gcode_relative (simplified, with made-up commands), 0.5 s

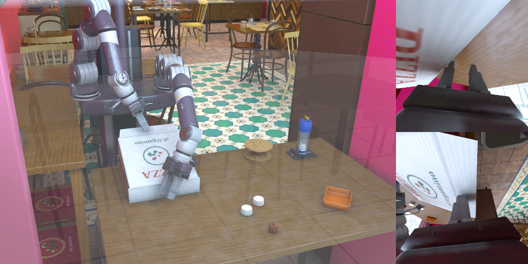R 350 12 974, 14 41 -90, -99 2 -15, 0. L 660 10 845, 22 -47 -85, 92 39 3, 36. Base. Camera 1843 -316 1610, -86 32 -40, 34 94 1

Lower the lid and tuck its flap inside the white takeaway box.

T1 G91 G1 X-31.1 Y0.5 Z9.9 A-1.4 B4.2 C-0.1 S0.0
